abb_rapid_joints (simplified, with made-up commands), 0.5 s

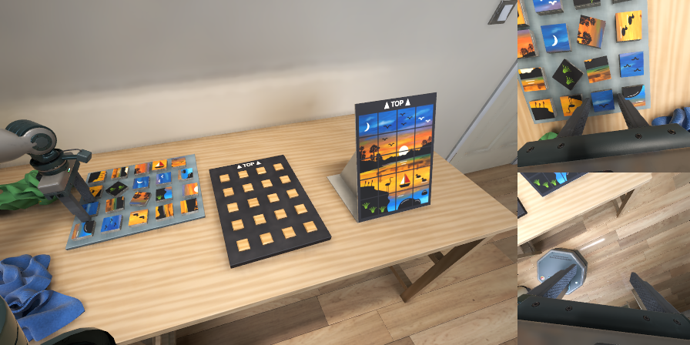R joints 3 112 5 127 -67 83 -144, 385 -461 274, 0 0 -100, 0 -100 0, 128. L joints 71 93 -89 101 87 -73 -47, 406 651 31, 0 0 -100, -83 -55 0, 64. Torso joints 632. Base. Head 17 44. Camera 131 25 612, 69 21 -70, 29 -96 0
T_ROB_R: MoveAbsJ [2.7,112.3,4.9,127.0,-67.4,82.6,-144.1], v10, fine, tool0;
T_ROB_R: g_MoveTo 128.0;
T_ROB_L: MoveAbsJ [71.4,92.6,-89.1,101.2,87.2,-72.5,-47.2], v10, fine, tool0;
T_ROB_L: g_MoveTo 64.3;
Set_torso [632.5];
Set_base [0.0,0.0,0.0];
Set_head [17.0,44.0];

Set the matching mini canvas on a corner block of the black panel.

T_ROB_L: MoveAbsJ [70.7,92.3,-89.6,101.0,86.9,-71.4,-47.1], v20, fine, tool0;
Set_base [-0.1,0.1,0.0];
